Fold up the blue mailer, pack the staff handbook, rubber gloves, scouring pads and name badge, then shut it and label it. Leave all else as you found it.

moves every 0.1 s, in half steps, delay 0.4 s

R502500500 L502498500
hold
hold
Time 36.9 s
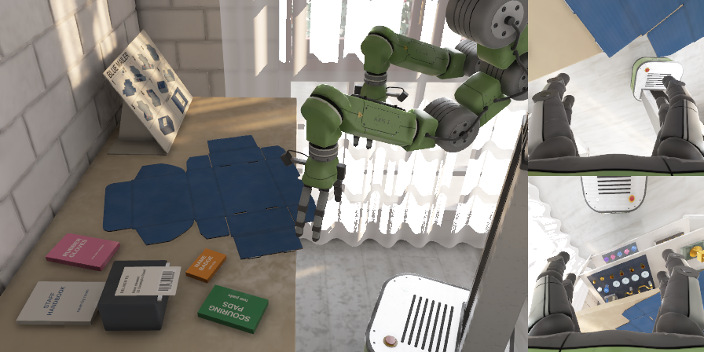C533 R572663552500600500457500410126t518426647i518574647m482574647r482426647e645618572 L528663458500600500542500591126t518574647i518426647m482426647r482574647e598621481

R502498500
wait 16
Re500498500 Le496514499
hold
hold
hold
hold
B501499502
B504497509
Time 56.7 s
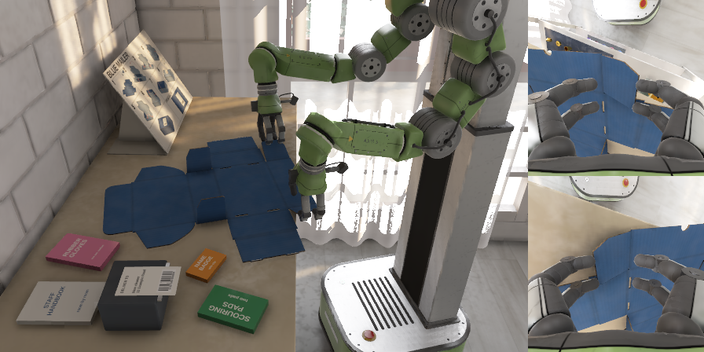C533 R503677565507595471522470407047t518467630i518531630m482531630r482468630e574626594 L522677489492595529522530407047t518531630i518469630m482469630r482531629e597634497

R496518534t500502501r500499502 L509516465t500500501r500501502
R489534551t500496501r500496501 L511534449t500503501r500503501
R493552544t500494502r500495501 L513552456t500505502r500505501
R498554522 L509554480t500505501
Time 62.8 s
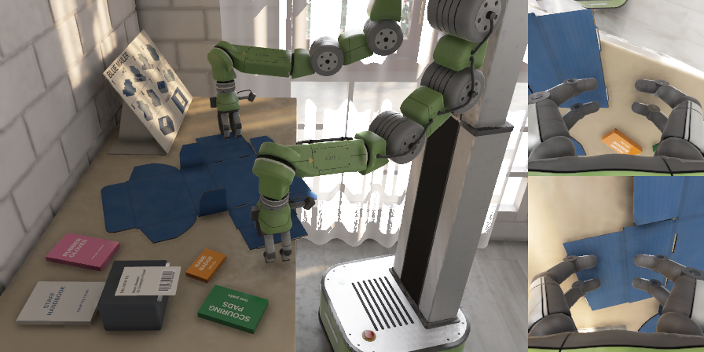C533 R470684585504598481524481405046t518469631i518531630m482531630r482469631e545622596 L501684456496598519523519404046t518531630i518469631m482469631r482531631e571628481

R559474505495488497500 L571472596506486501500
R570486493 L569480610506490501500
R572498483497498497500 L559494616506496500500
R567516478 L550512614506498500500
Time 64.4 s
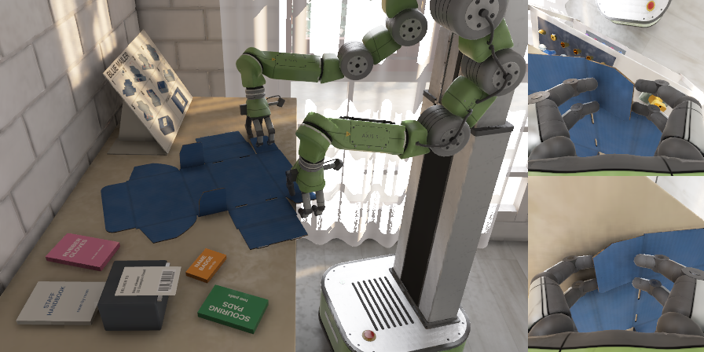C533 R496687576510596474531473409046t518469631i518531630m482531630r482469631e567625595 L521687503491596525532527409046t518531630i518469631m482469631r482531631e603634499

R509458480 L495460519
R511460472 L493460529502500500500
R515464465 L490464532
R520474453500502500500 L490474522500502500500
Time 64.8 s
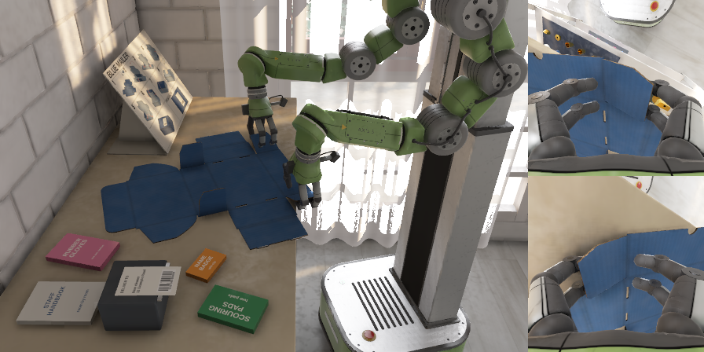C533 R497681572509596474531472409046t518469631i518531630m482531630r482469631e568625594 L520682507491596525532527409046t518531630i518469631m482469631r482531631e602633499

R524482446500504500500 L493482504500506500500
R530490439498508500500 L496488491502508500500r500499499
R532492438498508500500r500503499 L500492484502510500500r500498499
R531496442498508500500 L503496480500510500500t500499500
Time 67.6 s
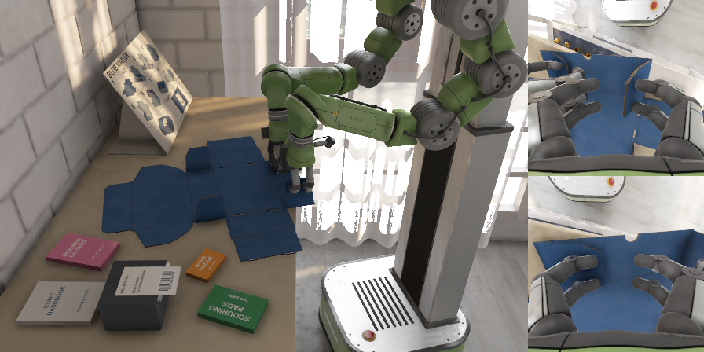C533 R511684534507596472522472407044t518470630i518531630m482531630r482470630e573630590 L517674509494596527523528407044t518531631i518472630m482472630r482531631e596630498

R486452571 L516462428i500500501m500500501
R485462577 L511456414
R482464578t500501500 L498458411i500501500m500501500
R470460577502500500500 L480478400
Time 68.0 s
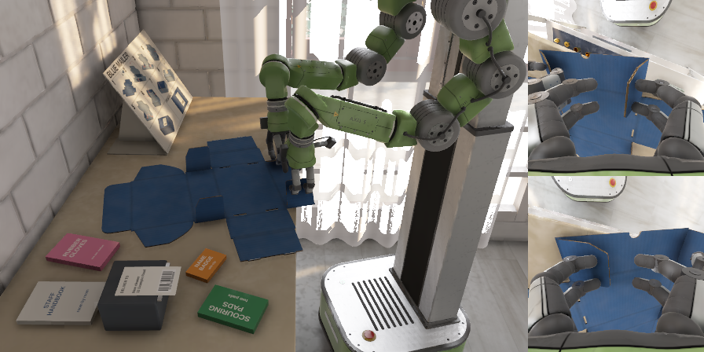C533 R509676542507596473523472407046t518469631i518531630m482531630r482469631e574628592 L518673505494596527523528407047t518531631i518468630m482468630r482531631e596630498

R458460576 L468504391
R438478581 L457528392496500499500
R421504585e437466505 L447542398492500500500
R412526579504500501500 L443552405490500499500
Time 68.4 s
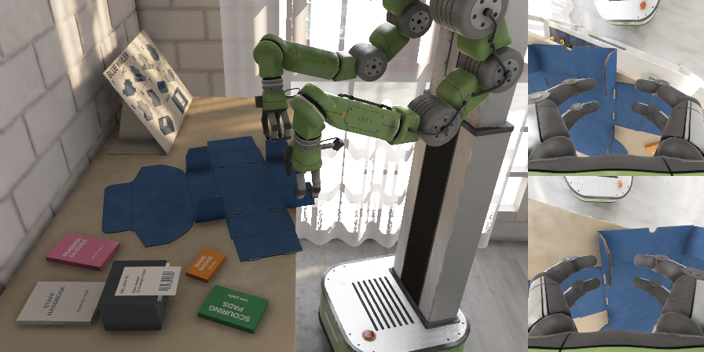C533 R505668557506596472523472407046t518469631i518531630m482531630r482469631e573625593 L518665486493596528523528407047t518531631i518469631m482469631r482531631e591625494

R410540570508500502500 L447554414488500499500
R410550564510500502500 L463556443488500499500
R414552557509502504500 L476552473489500501500
R441554537509502506500 L491532494
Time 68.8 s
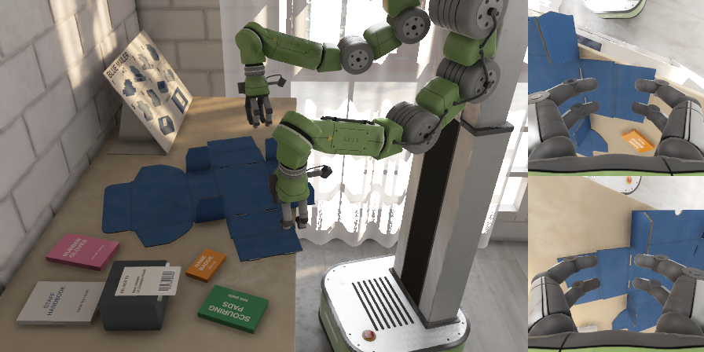C533 R489668574507596473523472407045t518469631i518531630m482531630r482469631e561619594 L507673464495597525523526406046t518531631i518469631m482469631r482531631e577626485

R468550519509500506500 L500510500
R490532506507500504500 L503500503498498501500
hold
hold
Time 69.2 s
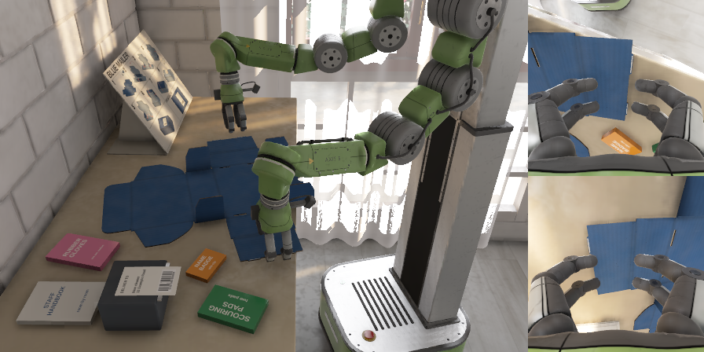C533 R471681585506598479523478405045t518469631i518531630m482531630r482469631e545620596 L501684455496598520523520405046t518531631i518469631m482469631r482531631e571629481

hold
hold
hold
R500518502501500502500 L498516500498502500500
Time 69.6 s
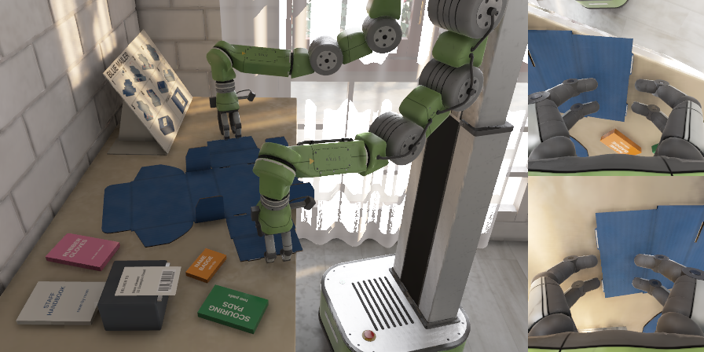C533 R470683585505598481523481405045t518469631i518531630m482531630r482469631e544621596 L501684456495598519523519405046t518531631i518469631m482469631r482531631e571629481

R500532502503502503500 L494530500496502499500
R500526498 L493524504
R502508492 L496508507
R505502489498500500500t500499500 L501502513502500500500r500501500
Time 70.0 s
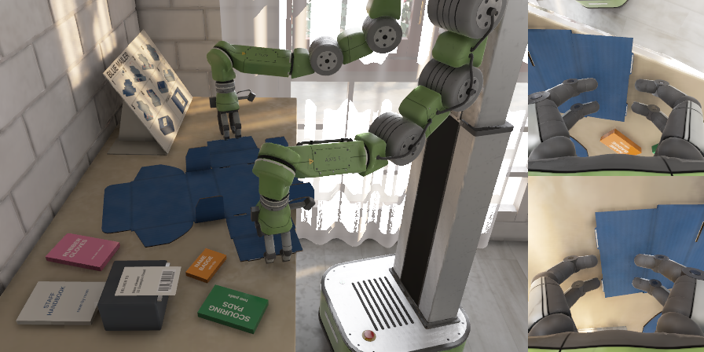C533 R470685585504598482523481404045t518469631i518531630m482531630r482469631e544622595 L501685455496598518523519405046t518531631i518469631m482469631r482531631e571630481

R505500487492500498500 L500500516506500501500
R505498489486500497500 L499498512514500503500
R503496495481500495500 L500496506519500505500
R505496497479500495500r500501500 L501494502521500505500
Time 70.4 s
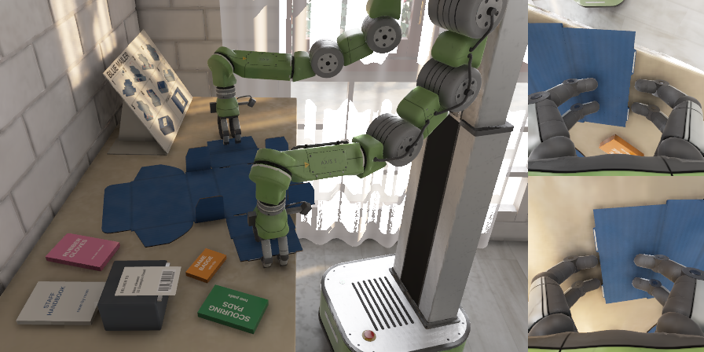C533 R470688584504598482522482404046t518469630i518531630m482531630r482469631e545623595 L500688457496598518523518404046t518531631i518469631m482469631r482531631e570630482

R505494497481500495500t500502500 L501492502519500505500t500498500
R505490497486498497500t500503500 L501488504514500503500t500497500r500498500
R503484495t500504500 L500484506
R504476491498500500500r500503499 L500476508t500495499
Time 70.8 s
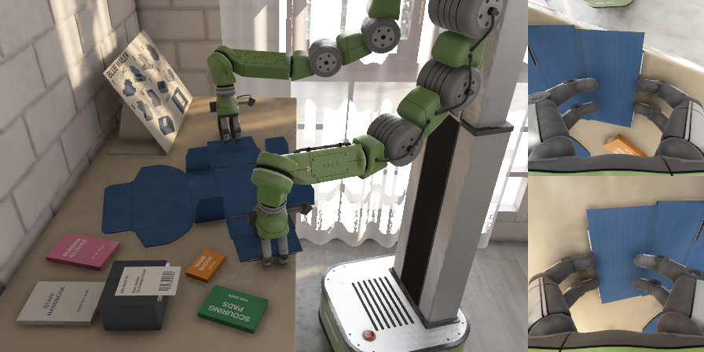C533 R470687583506596472521471407048t518467631i518531630m482531630r482468631e543623597 L499687458493596528522529407048t518533631i518469631m482469631r482533631e570629480

R507472489t500505499r500504499 L501472511r500496499
R508470485t500506498 L500468516t500494498
R509468482t500507498r500505498 L499468520r500495499
R508468475502500500500 L496468526498500500500t500493498r500495499
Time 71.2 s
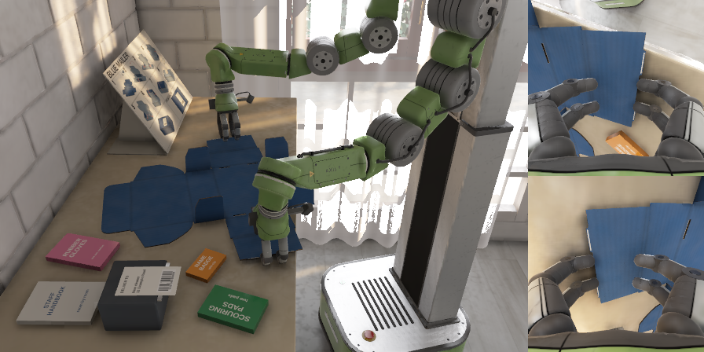C533 R470683582507594467522467408049t518466632i518531630m482531630r482467631e543622598 L499684458492594533522534408049t518534632i518469631m482469631r482534631e570628479

R510470468504500499500t500507499r500505499 L494470532494500499500r500495499
R512470462506500500500t500507499r500505499 L493472537492502498500t500493498r500495499
R511476464506500500500t500507499 L495478536495502497500
R504494501t500506500r500503500 L502492500499500498500t500495500
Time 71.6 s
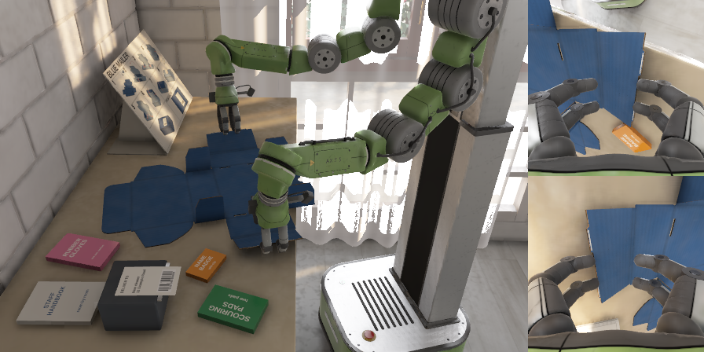C533 R471676580506595470522469407048t518467630i518531630m482531630r482468630e544620597 L499675461492595530522531408048t518533630i518469631m482469631r482532630e570626480

R494512540r500501501 L510510459t500499501r500497501
R488538555t500499501r500499501 L514538444t500503501r500500501
R494560542t500496501r500497501 L513560458t500504501r500502501
R500564516t500495501 L508564485r500503501
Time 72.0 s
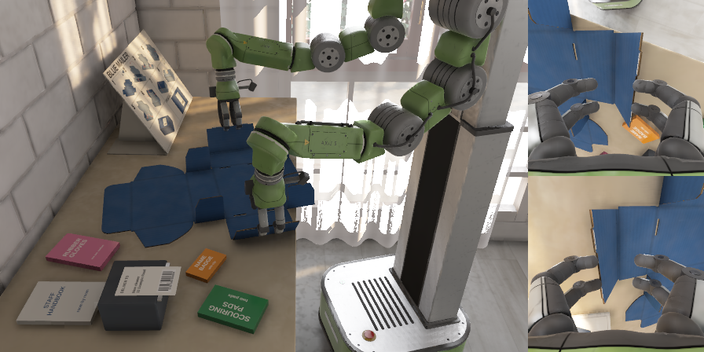C533 R472672576506596474522473406042t518473629i518531630m482531630r482472629e544619594 L498672465494596526522527406042t518527629i518469631m482469631r482529629e570624482

R506550493 L502550509t500502501
R510528468 L496528534
R515508450501500502500 L491506551
R513486450 L491488551
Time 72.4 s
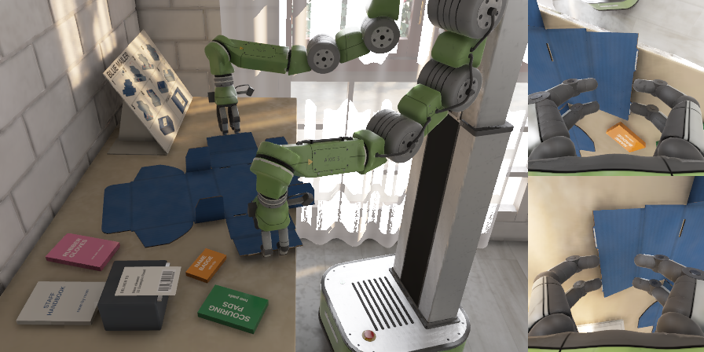C533 R470683584507596473522472406044t518471631i518531630m482531630r482470630e543622597 L500682456494596528522528407045t518530630i518469631m482469631r482530630e569627479

R512472460 L492472541
R508458469 L494458533
R509446471 L494446532
R509436463 L495436538
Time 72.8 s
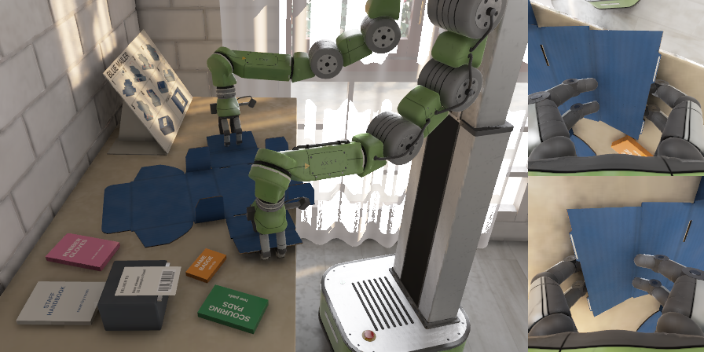C533 R472685576506596474522473406046t518469631i518531630m482531630r482469630e545624594 L498685465494596527522527406046t518531631i518469631m482469631r482531631e571629483

R513430450 L492430549
R519430435 L487430567r500498499
R520432422 L484432580
R523446411r500502500 L481446590t500499499
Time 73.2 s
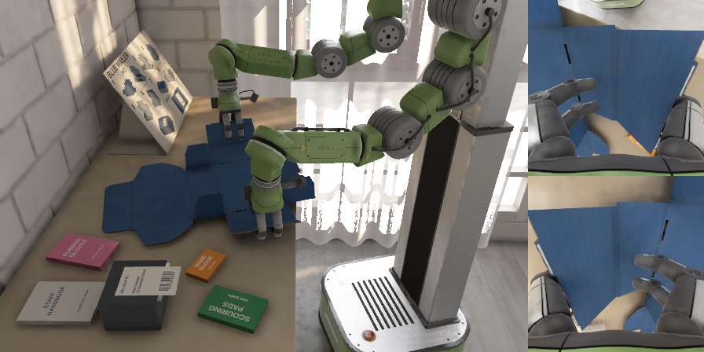C533 R473675569506596474522473406046t518469631i518531630m482531630r482468631e547622592 L496675472494596526522527406047t518531631i518469631m482469631r482532631e571626485

R522462404t500501499 L480462596r500498499
R523480409r500502500 L481482592
R520494422t500502499r500501500 L482494578r500499500
R514502446 L488502555t500499500
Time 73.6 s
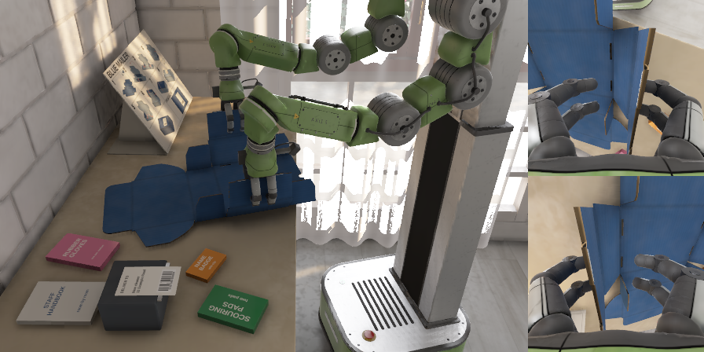C533 R477661553506596474522473406047t518468631i518531630m482531630r482468631e547618587 L493661488493596526522527406047t518532631i518469631m482469631r482532631e569620490

R507502471t500501500r500500499 L495502530r500500501
R505500489r500500499 L501502513
R503500505r500499500 L505498497
R494498540 L512496462
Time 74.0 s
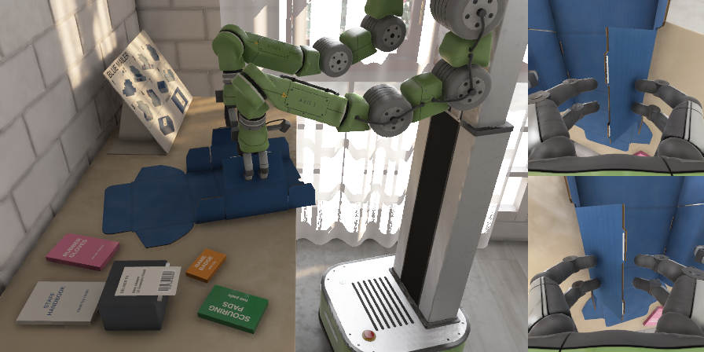C533 R481659537506596474522473406045t518469630i518531630m482531630r482469631e546618581 L488659504494596526522527406046t518531630i518469631m482469631r482531630e567618495

R484494579t500499501r500500501 L519494424
R478496602 L525496399e506504468
R478496612 L526494389t500501500
R476476618 L527474385
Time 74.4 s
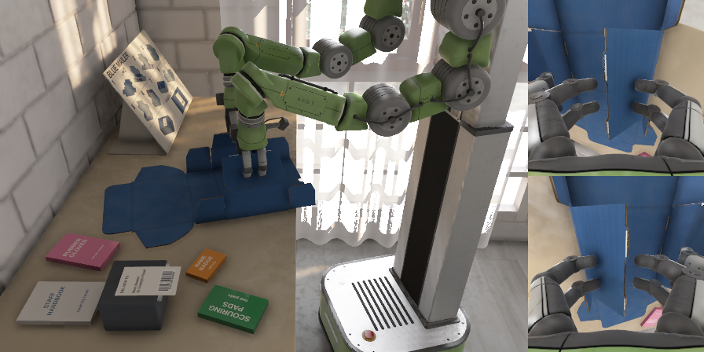C533 R480659538506596473522473406045t518470630i518531630m482531630r482469630e547618582 L489659502494596527522527406046t518530630i518469631m482469631r482531631e567618494

R476450610 L525450393
R487438567 L517438434
R497440520 L507442481
R502460499 L503462505
